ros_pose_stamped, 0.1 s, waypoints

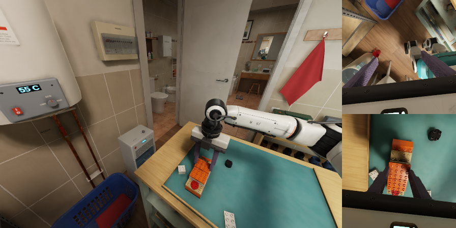R 419 -275 77, 0 0 -100, -81 -59 -1, 56. L 232 293 324, 0 0 -100, 0 -100 0, 128. Base. Head -20 29. Camera 156 -31 500, 83 -29 -48, -34 -94 0
right_pose: {position: {x: 0.4191, y: -0.2746, z: 0.0771}, orientation: {x: -0.891, y: 0.454, z: -0.001, w: 0.002}}
right_gripper: {position: 0.0562}
left_pose: {position: {x: 0.2318, y: 0.2926, z: 0.3243}, orientation: {x: 1.000, y: 0.000, z: 0.000, w: 0.000}}
left_gripper: {position: 0.1280}
base: {forward: 0.0000, left: 0.0000, turn_left: 0.000}
head: {pan: -0.342, tilt: 0.499}

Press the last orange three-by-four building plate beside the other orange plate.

right_pose: {position: {x: 0.4192, y: -0.2747, z: 0.0721}, orientation: {x: -0.891, y: 0.455, z: -0.001, w: 0.003}}
right_gripper: {position: 0.0432}
head: {pan: -0.324, tilt: 0.499}
